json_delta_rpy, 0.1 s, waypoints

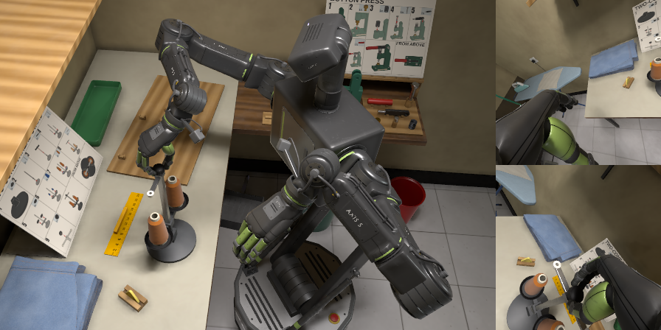R 457 -103 359, 1 -1 -100, 100 -6 1, 23, tips 15 26 124, 23 63 125, 6 65 126, -10 42 56, -22 42 51. L 343 258 447, -1 -1 -100, -100 0 1, 96, tips 15 12 123, 21 -106 124, 4 -106 125, -13 -107 122, -28 -104 102. Base. Camera 633 724 1311, -31 -58 -75, -89 45 2

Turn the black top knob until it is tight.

{"right": {"position": {"x": 0.3, "y": 0.7, "z": 1.8}, "rotation": {"roll": 0.0, "pitch": 0.1, "yaw": 1.3}, "grip": 0.33, "thumb": {"thumb_x": -0.2, "thumb_y": -4.9, "thumb_z": -0.3}, "index": {"index_x": 0.2, "index_y": 5.4, "index_z": 0.2}, "middle": {"middle_x": 0.0, "middle_y": 5.6, "middle_z": -0.2}, "ring": {"ring_x": -0.2, "ring_y": 0.2, "ring_z": -0.1}, "little": {"little_x": 0.5, "little_y": -0.4, "little_z": 0.3}}, "left": {"position": {"x": -0.1, "y": 0.9, "z": -0.2}, "rotation": {"roll": 0.4, "pitch": -0.3, "yaw": 0.0}}, "base": {"forward": 0.1, "left": 0.0, "turn_left": 0.0}}
